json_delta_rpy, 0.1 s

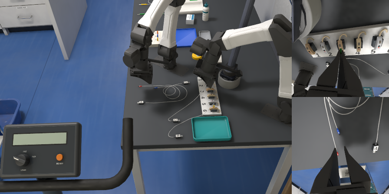R 245 -274 52, 8 -9 -99, 75 66 0, 18. L 114 -32 48, 5 -25 -97, 96 28 -2, 4. Camera 1022 443 1034, -50 -49 -72, -63 77 -8

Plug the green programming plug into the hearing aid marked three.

{"left": {"grip": 0.21}}
